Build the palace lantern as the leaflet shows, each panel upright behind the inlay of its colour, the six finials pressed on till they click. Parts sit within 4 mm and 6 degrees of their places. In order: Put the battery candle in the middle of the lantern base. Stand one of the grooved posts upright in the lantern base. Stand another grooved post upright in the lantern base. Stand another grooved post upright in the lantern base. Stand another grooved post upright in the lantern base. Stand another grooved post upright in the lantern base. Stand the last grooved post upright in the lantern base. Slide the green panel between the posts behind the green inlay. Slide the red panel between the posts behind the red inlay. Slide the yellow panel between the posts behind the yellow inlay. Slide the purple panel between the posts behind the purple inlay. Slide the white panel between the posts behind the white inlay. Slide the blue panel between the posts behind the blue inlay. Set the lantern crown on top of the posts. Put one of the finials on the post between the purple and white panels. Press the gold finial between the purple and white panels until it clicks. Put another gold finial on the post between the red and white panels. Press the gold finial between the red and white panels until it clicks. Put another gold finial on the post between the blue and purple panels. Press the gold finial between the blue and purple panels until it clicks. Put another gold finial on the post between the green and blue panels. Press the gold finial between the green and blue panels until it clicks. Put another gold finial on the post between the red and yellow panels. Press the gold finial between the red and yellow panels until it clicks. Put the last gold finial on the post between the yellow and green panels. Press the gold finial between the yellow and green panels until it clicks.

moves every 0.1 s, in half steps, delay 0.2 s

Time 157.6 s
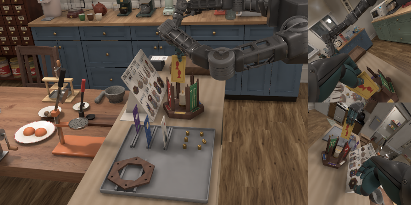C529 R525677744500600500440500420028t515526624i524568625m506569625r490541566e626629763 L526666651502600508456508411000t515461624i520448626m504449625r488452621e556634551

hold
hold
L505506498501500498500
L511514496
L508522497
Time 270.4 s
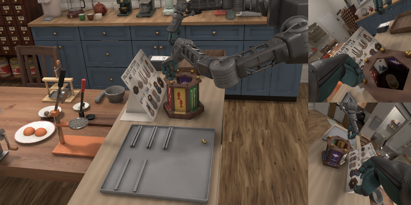C529 R526677744500600500440500420028t515526624i524568625m506569625r490541566e626629763 L513693655501600500570499429000t516457624i524449625m506451625r490459560e558643550

Lt501489496m499505497
Lt501488496i499506498r500499498
Lt500490496i499503499m499504498
Lt500504501i501490503m499508491
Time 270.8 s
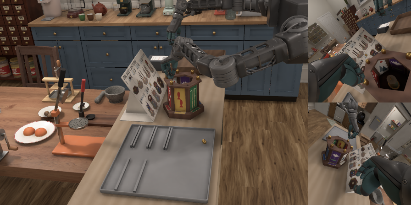C529 R525677744500600500440500420028t515526624i524568625m506569625r490541566e626629763 L513691655501600500570499429000t516457624i523449625m507451625r490458559e558642550

Lt500520504i499469504m499513473r500501503
Lt498542502i494454500m501509458r500502506
Lt498541500i492460496m501499464r500502507
Lt500531497m501493478r500501505
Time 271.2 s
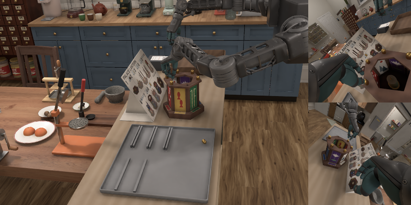C529 R525677744500600500440500420028t515526624i524568625m506569625r490541566e626629763 L513691655501600500570499429000t517462625i525436629m505459614r490458558e558642550

Lt501520496i496490496r500500503
Lt500512497r500500502
Lt500507498
hold
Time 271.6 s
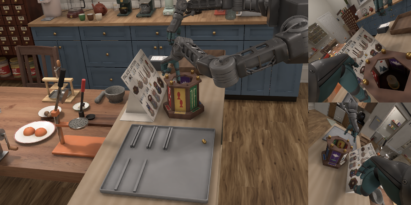C529 R525677744500600500440500420028t515526624i524568625m506569625r490541566e626629763 L513691655501600500570499429066t515508624i516397625m506457575r490460565e558642550

hold
hold
L499520460526490497500t500490501i500505500
L499538418548478492500t500483501i500511500e551548376
L513550387550474488500t500484501e572548359
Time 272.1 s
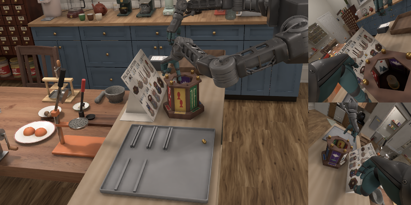C529 R525677744500600500440500420028t515526624i524568625m506569625r490541566e626629763 L513691655501600500570499429069t515512623i515399625m506457575r490460566e558642550

L526548388546474486500t500487500e585540370
L537550392540476485500t500486500i500508499
L547552390531476486500t500487500i500512500
L552554392525476485500t500489500i500513500
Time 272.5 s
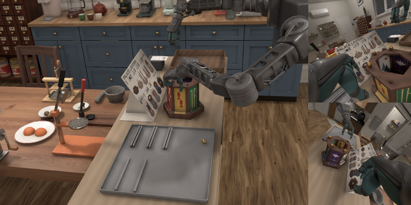C529 R525677744500600500440500420028t515526624i524568625m506569625r490541566e626629763 L515700636505594534582515445046t515494624i515410625m506457575r490460566e572652523

L554556399520474485500t500491500i500512500
L555558406515472487500t500500499i500502500m500500499
L555560411510470487500t500495499i500506499m500500498r500500498
L552564416509466486500t500498500i500504500m499500500r500501500e582502461
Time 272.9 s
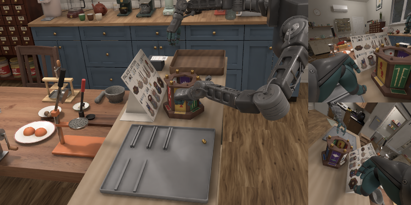C529 R525677744500600500440500420028t515526624i524568625m506569625r490541566e626629763 L525709616507585552591515462026t515481624i515423625m506457575r490460566e593654503

L551566424506464487500t500498501m500500501r500500501e579510473
L546568433503460488500m500500501r500500501e580524484
L543570441501456489500e579534497
L537564449500456491500t500499500e570536506
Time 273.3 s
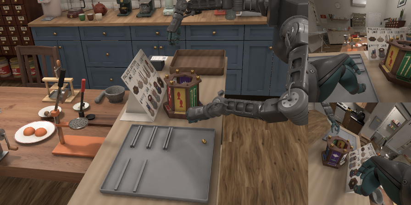C529 R525677744500600500440500420028t515526624i524568625m506569625r490541566e626629763 L537724595500580560599507490019t515477624i515430625m506457574r490460566e611655495

L528552464499464493500
L516536479500476496500
L506518492
L502506496
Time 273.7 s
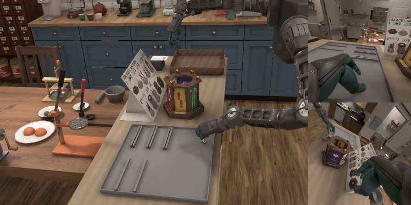C529 R526677744500600500440500420028t515526624i524568625m506569625r490541566e626629763 L545737584488580558598500520018t515477624i515430625m506457574r490460566e626662495

hold
hold
hold
L499512502498500499500
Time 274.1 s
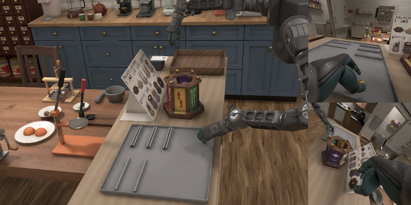C529 R525677744500600500440500420028t515526624i524568625m506569625r490541566e626629763 L546739583486580558597499524018t515476624i515430625m506457574r490460566e628664496

L499524502
L499530502
L502528501
L501520498
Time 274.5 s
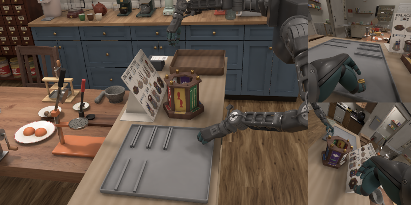C529 R525677744500600500440500420028t515526624i524568625m506569625r490541566e626629763 L545742583486581557597499524018t515476624i515430625m506457574r490460566e628666497

L500512500t500495500i500505500
hold
L500502500t500495500i500505500
Lt500495500i500505500
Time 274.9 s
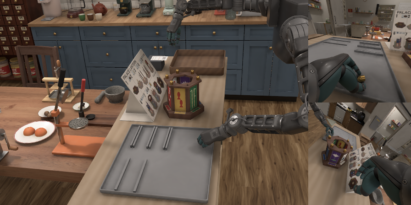C529 R525677744500600500440500420028t515526624i524568625m506569625r490541566e626629763 L546746583486581557597499524015t515474624i515432626m506457574r490460566e629668499

Lt499496500i500505500
Lt499495500i500505500
Lt499495500i500506500
Lt499497499i500503499
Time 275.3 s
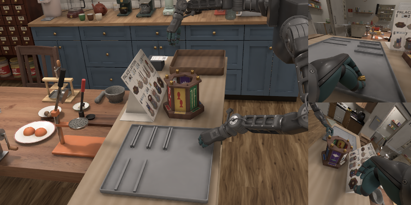C529 R525677744500600500440500420028t515526624i524568625m506569625r490541566e626629763 L546746583486581557597499524007t516470625i516438626m506457574r490460566e629668499

L500502500t499492497i501508497m500500498r500500498
Lt500488496i502511496m500500497r500500497
Lt500492498i501506498m500500497r500500497
Lt500494498i501505498m500500497r500500497
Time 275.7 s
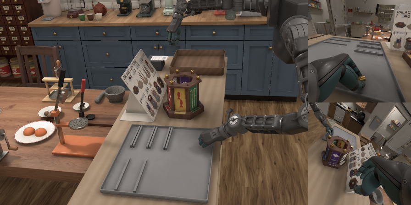C529 R525677744500600500440500420028t515526624i524568625m506569625r490541566e626629763 L546746583486581557597499524006t516469625i515440626m506457574r490460566e629668499

Lt499494498m500500497r500500497
Lm500500497r500500497
L500500500500502500500m500500497r500499498
hold
L500500500500500500500
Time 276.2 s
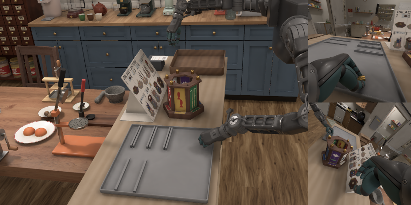C529 R525677744500600500440500420028t515526624i524568625m506569625r490541566e626629763 L546746583486581557597499524005t516468624i516440625m506456569r490460561e629668499

L499496502
L499468506496502505500
L499436513489504510500
L500418529475508519500e486486491
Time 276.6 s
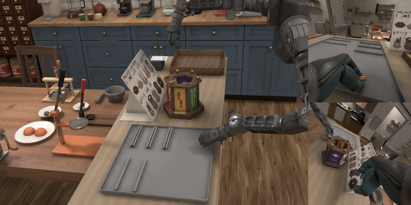C529 R525677744500600500440500420028t515526624i524568625m506569625r490541566e626629763 L546746583487581557597499524005t515468624i516439625m507456567r490459560e629668499

L500412547462512529500e483508508
L497410563453514535500t502494499m500500499r500499499e478532527
L497410573446516536500t502493498i501507498m500499498r500499498
L493412581442518535500t501491498i501509498r500499498
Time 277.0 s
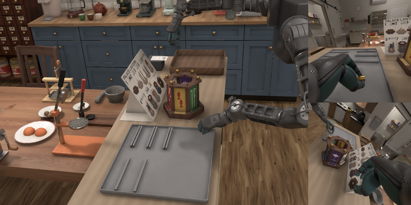C529 R525677744500600500440500420028t515526624i524568625m506569625r490541566e626629763 L545730588478587543597516517005t515468624i516439625m507456567r490459560e627666498

L492418584441518532500t501493498i501507498m500499498r500499498
L490426588440518525500t500495499i500505499m500500499r500500499
L489432590441518519500e425552604
L487440595440518514500m500501501r500501501e416538613
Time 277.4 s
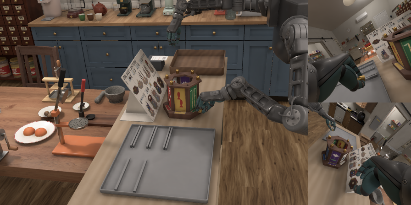C529 R525677744500600500440500420028t515526624i524568625m506569625r490541566e626629763 L543711604457590509590544491005t516468624i516439625m507455565r490457557e619679511

L486446597439518509500i501506498e417524622
L484454601439518503500e418508629
L481462602439520498500
L480472599441522490500
